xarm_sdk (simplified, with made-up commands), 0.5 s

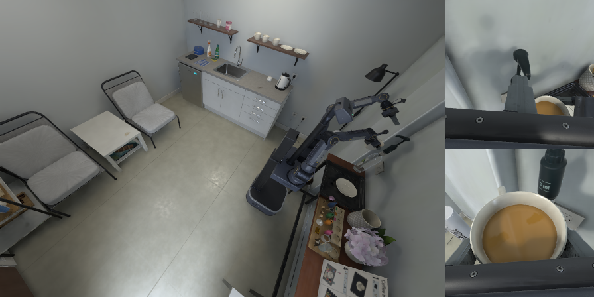R 436 284 1333, 63 53 -57, 64 -77 0, 97. L 453 368 1508, 79 -45 -42, -50 -87 1, 0. Base. Camera -259 -1094 2167, -27 55 -79, 83 54 9
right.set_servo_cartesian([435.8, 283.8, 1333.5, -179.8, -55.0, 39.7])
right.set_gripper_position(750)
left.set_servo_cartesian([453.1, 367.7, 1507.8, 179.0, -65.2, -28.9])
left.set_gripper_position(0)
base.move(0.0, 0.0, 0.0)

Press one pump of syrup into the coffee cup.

right.set_servo_cartesian([465.2, 306.8, 1334.7, -179.8, -55.2, 39.7])
right.set_gripper_position(649)
left.set_servo_cartesian([498.5, 341.9, 1502.1, 180.2, -64.8, -30.0])
base.move(0.1, 0.1, 0.0)
